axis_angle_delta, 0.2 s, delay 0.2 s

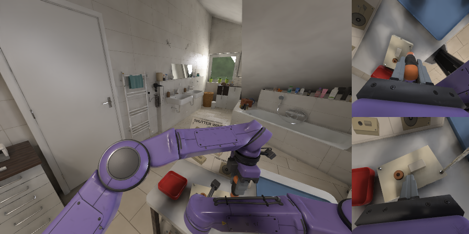R 488 -41 56, 65 -21 -73, -31 -95 -1, 0. L 474 -125 204, 1 0 -100, -98 -19 -1, 29. Base. Camera 137 21 589, 90 21 -38, 23 -97 0

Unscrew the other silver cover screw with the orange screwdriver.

right position: 0.1 -0.2 -1.1; rotation: -0.10 0.99 -0.07 1.3; gripper: 0.0
left position: 0.3 -0.3 -0.3; rotation: 0.00 0.00 1.00 65.2; gripper: 0.0
base: 0.0 0.0 0.0
